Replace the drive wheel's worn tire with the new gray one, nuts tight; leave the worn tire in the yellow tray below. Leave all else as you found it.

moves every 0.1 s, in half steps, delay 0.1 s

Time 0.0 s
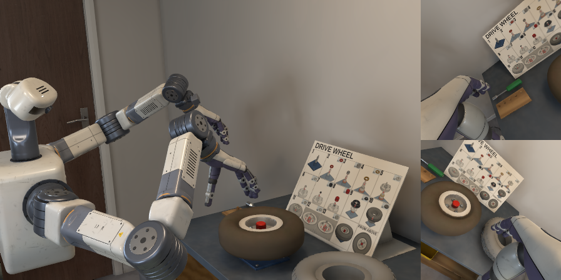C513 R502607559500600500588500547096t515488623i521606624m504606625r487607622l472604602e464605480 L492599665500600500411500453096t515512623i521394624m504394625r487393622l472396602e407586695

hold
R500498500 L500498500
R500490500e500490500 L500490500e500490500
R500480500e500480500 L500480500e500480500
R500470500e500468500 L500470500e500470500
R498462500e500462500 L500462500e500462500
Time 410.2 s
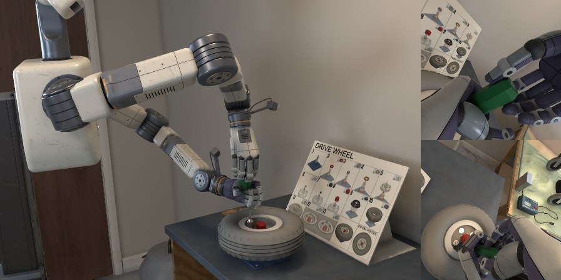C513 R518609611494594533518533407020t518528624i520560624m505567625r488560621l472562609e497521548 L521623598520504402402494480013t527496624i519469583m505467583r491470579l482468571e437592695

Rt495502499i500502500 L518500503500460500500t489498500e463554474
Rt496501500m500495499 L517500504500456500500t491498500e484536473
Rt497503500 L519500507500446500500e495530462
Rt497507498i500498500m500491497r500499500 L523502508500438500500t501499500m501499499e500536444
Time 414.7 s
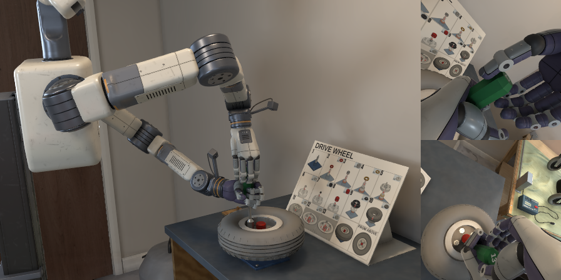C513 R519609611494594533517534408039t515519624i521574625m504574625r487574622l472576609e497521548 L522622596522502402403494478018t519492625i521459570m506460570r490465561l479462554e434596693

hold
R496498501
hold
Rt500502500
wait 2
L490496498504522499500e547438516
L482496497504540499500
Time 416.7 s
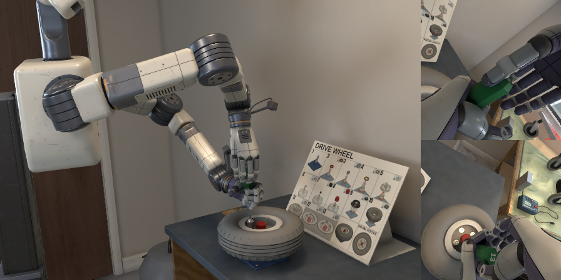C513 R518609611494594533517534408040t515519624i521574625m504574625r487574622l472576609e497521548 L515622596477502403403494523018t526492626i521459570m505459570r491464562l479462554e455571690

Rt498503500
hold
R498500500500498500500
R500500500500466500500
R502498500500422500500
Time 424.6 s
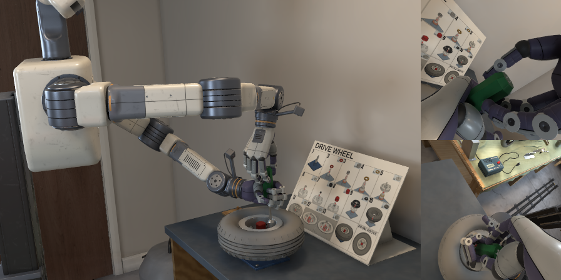C513 R533609606521594526441534427022t517532623i521567625m503572625r487564622l472566609e500542544 L537622592528503404404494472014t504490622i520463576m505459580r491465572l480462563e445592683

Rt500518493i499488497 Lt507498500i500503504m500506501r500504503l501503502
Rt500517494i499489497m501489497 Lt506497500i499502504r501506500l501502503
R500498502t500519493 Lt505497499m500502499r501505498l501502504
Rt500521493i499488497m501489497 Lt506496499l501502504
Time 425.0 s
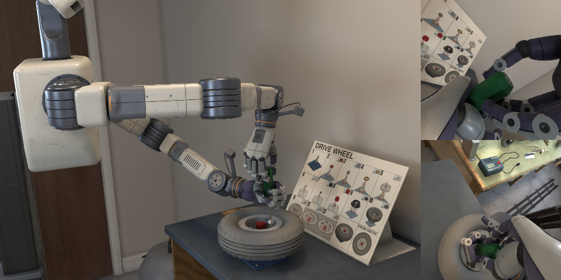C513 R533609606521594526441534427023t516531623i521567625m504572625r487564622l472566609e500542544 L537622591528503404404494472007t511488622i520466582m505465582r491469578l482466567e445592683

Rt500522492i499487496m501488497 Lt505496499l501501504
Lt505497499
Rt500521492 Lt504498499
Rt500520492i500488496 Lt504500500
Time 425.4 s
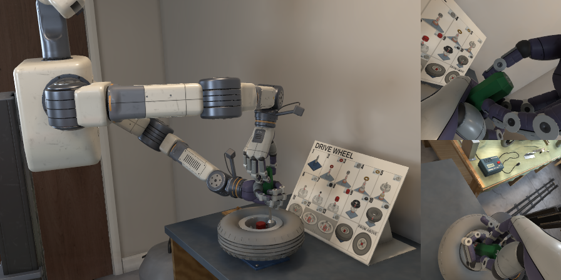C513 R533609606521594526441534427023t516531624i521567625m504572625r487564622l472566609e500542544 L537622592528503404404494472003t518484621i519466583m505465581r492471577l482467571e445592683

L500500500500502500500t504500500
Rt499520493i499489497m500489497 L496502501500514500500
L491506504500528500500t503500500e548434506
Rt498513495i499493498m501491497e500492502 L488508505500540500500t503500500e563412496
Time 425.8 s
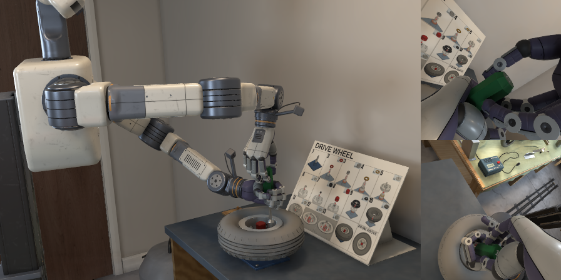C513 R533609606521594526441534427023t516531624i521566625m503572625r487564622l472566609e500542544 L536622591522503403403495478003t522484621i519466583m505465581r492471577l482467571e449586684

Rt498513496 L486506505500546500500t503500500e563412479
R500500500500500500500m501492498 L486502505500542502500t503500500
Rt499517495i500492498m501492498 L491500502501526502500
R498498500t500519494m500491498
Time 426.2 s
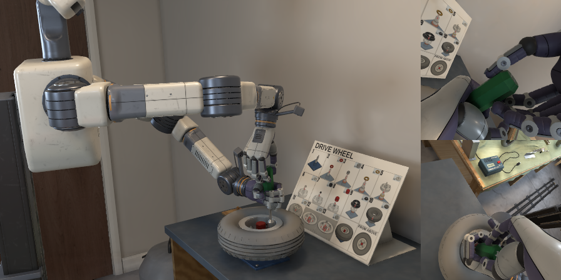C513 R533609606521594526440534427024t515529624i521566625m504571625r487564622l472566609e500541544 L533623592495503400400494505004t526485621i519466583m505465581r492471577l482467571e459574680

Rt500520493i499491498m500490497r500499500l501499500 Lt497499500
Lt495499500
Rt500518494m501489497l500499500 Lt495499500
Le490516506
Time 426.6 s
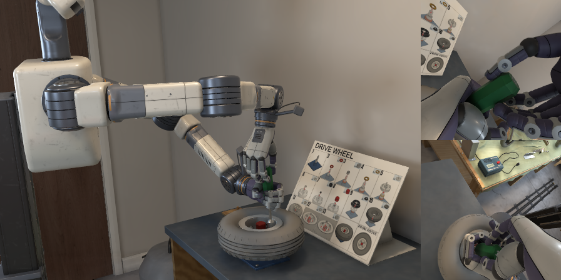C513 R533609606521594526440534427023t515530624i521566625m503572625r487563622l473565609e500541544 L532623592493504400400494506003t523484621i519466583m505465581r492471577l482467571e459573680

Rt499517495i500492498 L500500500t501500500e481534510
Lt503500500e474540512
Rt499516495m501490497 Lt503500500e475540508
Ri499493498 Lt503500500e476538504
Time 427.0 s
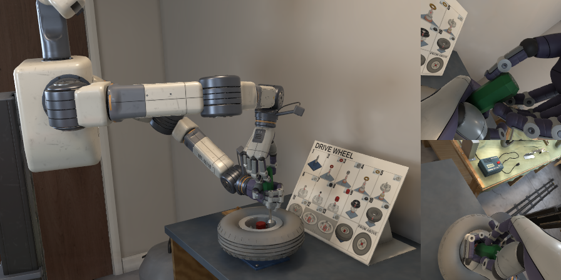C513 R533609606521594526440534427023t515530624i522565625m504571625r487563622l472565609e500541544 L532623592493504400400494507003t523484621i519466583m505465581r492471577l482467571e454580682

Rt499515495i499494498 Lt503500500e479536501
Rt499514496 Le478536498
Le476536498
Lt500499500e479534495
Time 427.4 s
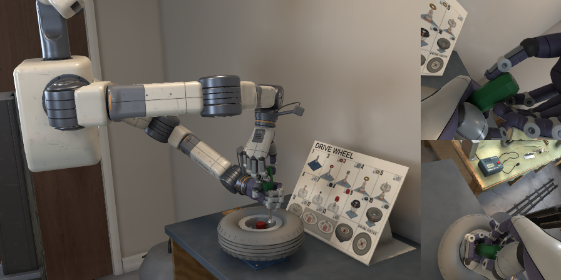C513 R533609606521594526440534427024t515530624i521565625m504571625r487563622l472565609e500541544 L532623592493504400400494506004t526485621i519466583m505465581r492471577l482467571e450588682

Rt499515495 Lt498499500e479532493
R500500500 Lt497499500e480530491
Lt497500500e480530489
Lt498500500e481530487
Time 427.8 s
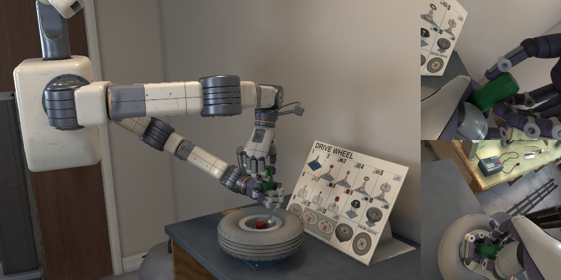C513 R533609606521594526440534427024t515529624i521565625m504571625r487563622l472565609e500541544 L532623592493503400400494506003t524484621i519466583m505465581r492471577l482467571e445594680

Rt500517495i499493498 Le481530485
Lt501500500e482530483
Lt503500500
Le492512490
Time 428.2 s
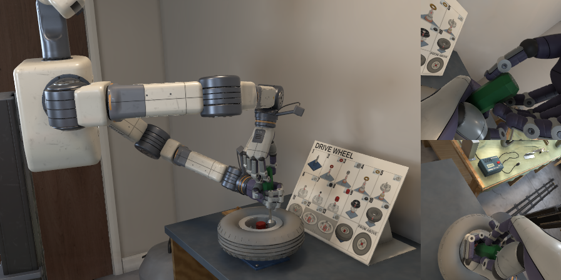C513 R533609606521594526440534427023t515530624i521565625m504571625r487563622l472565609e500541544 L532623592493503400400494506004t524484621i519466583m505465581r492471577l482467571e442599678

Lt503500500
hold
Lt501500500
Lt499499500
L502498500500496500500t497499500
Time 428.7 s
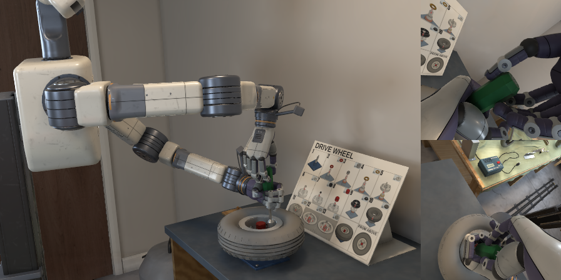C513 R533609606521594526440534427023t515530624i521565625m504571625r487563622l472565609e500541544 L532623592493503400400494506004t527485621i519466583m505465581r492471577l482467571e441600677

L508498500500480500500t496499500e486512505
L513500499498466500500e474522504
L515500500500460500500
Rt500518494m501489497 L515500500500458500500t501500500
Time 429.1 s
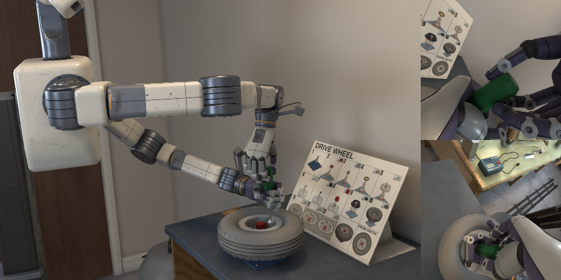C513 R533609606521594526440534427023t515530624i521565625m504571625r487563622l472565609e500541544 L535623592509503400401494491003t523484621i519466583m505465581r492471577l482467571e436604677

Rt500520493i500491498 L515498500500458500500t503500500
Rt501523492i500489497m501488496 L514500502500458500500
Rt500519494i499492498m500489497 L515500504500456500500t503500500
Rt500515495i499494498m500490497 L513500505500460500500
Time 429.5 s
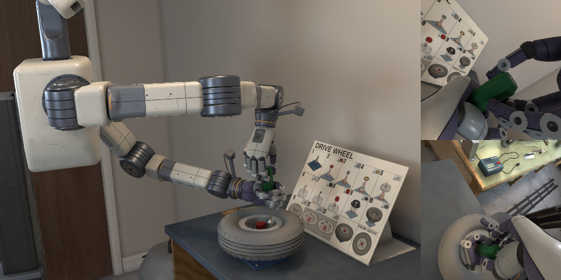C513 R533609606521594526440534427023t515530624i522565625m504571625r487563622l472565609e500541544 L539623593537503407407494463003t525484621i519466583m505465581r492471577l482467571e425615665

Rt500514496i499495499 L507500504500476500500t501500500
Lt499500500
Rt500513496 Lt490499500
Lt487499500
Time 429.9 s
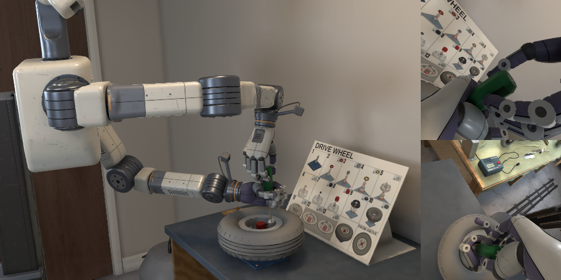C513 R533609606521594526440534427024t515530624i521565625m504571625r487563622l472565609e500541544 L541623594550503413414494450003t526484621i519466583m505465581r492471577l482467571e421618657

Rt499512496m501491497 L500502500t489499500
R500498500500502500500 Lt493499499
R500498500500508498500 Lt495499499
R498500501500524498500t500514496 L498500500500502500500
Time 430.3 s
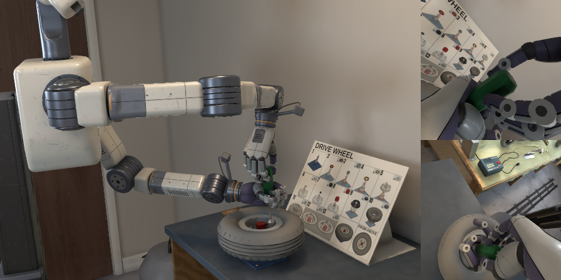C513 R533609606521594526440533428024t515529624i521565625m504571625r487563622l472565609e500541544 L541623594550503413414494450002t512482620i519466583m505465581r492471577l482467571e421618657

R498500501500542500500t500516495 L498500500500506500500t498500500i500502500m500501500r499499500l500500501
R499500504500570500500m501490497 L498500500500506500500
R499500506500598498500e501508496
R499500506500614498500t501515495
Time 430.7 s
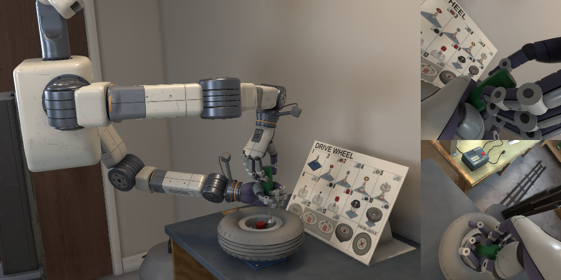C513 R533609606530594516418533454024t514529624i521565625m504571625r487563622l472565609e500543544 L540623594547503412412494453000t509482620i519468583m505466582r491470578l482467571e422617660

R499498504502620499500t502516495i499494498 Lm501500501
R501498504502620499500t502519494i499492498m500489497e501502471
R503498505500620498500t502522493i499491497m500487496 Li500501500
R506498508500620498500t502521493i499490497m500486496r500496499
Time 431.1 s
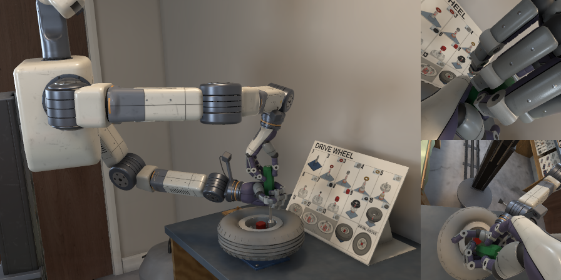C513 R533609606532594489410534529021t516532623i521564625m504572625r487563622l472565609e500544539 L541623594547503412412494453000t509482620i519468583m506466582r491470578l482467571e423617660

R507500506500622498500t500519493i499491497e498492460
R507498504501620496500t500518494e499482463
R508498502501620496500t499517494i500493498m500487496r501499499e498478460
R508498500500620498500t499515495i500494498m500488496r501500500e496474466
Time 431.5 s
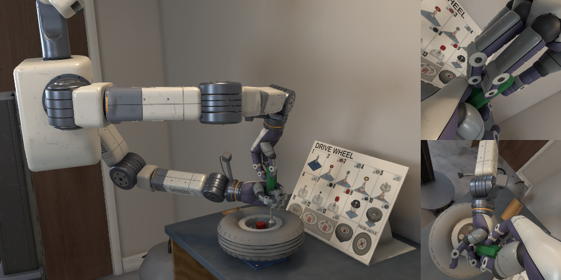C513 R533609607513594468461534586020t516532624i521564625m504571625r487561621l472565609e500542532 L540623594546503411412494454000t509482620i519469583m506466582r491470578l482467571e423617660

R509498498499620498500r500499500
R509498498499620498500t499514495 Li500501500
R509498496499620498500i499495499
R507498496500620498500t498513496i499496499m501489497r501500500e497466495
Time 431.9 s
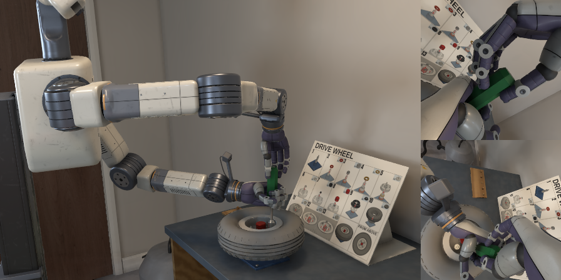C513 R533609607486594469538534586020t516531624i521563624m504571625r487561622l472565609e499537528 L540623594546503411412494454000t509482620i520469583m506466582r491470578l482467571e423617660

R503498495500620500500t498508498i500499500m501490498 Li499501499
R503498495500622500500e500468516
R501498494498620500500m500491497r500499499 Lm499501500
R501500496498620500500t499508498i499500500 L500500502500500500500i500499500m499501499
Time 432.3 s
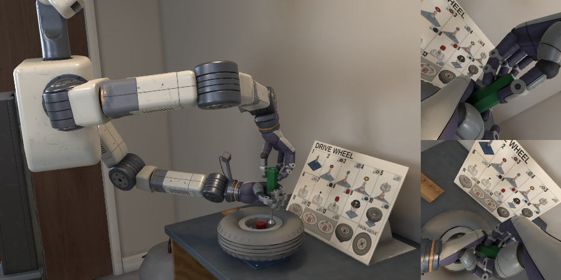C513 R533609607467594490589534530022t515530624i521563625m504571626r488562622l472565609e499531530 L540623594547503412412494453000t509482620i519470583m506467583r491470578l482467571e422617659

R500500494498620500500e502486533 L501500502i501498500
R498500493500622500500t499507498 Li502497501m500499499
R498498493500620500500t499506498m501492498e501494535 Lm500498499
R495500495500622500500r499500500 Lm501497500
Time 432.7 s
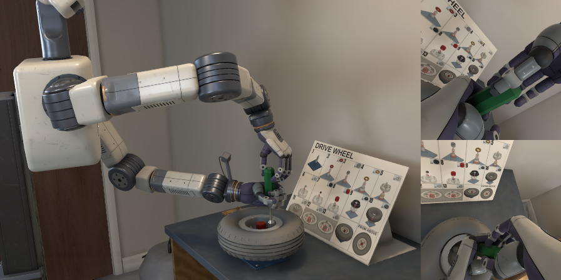C513 R533609606470594517582534454022t515530624i521564625m504571625r488562621l472565609e499529536 L540623594547503412412494453000t509482620i520468583m505468582r491470578l482467571e422617659

R495500497500620500500t499508498e501504535 Lm501497500
R494500499500620500500t500510497i500499499 Lt504500501i499501500m502498501
R494500499500620502500t500509498r501500500 Lt505500501m501500501
R494500500500588502500i500499500m500492497r501499500e500510523 Lt505500500i499502499m500503500
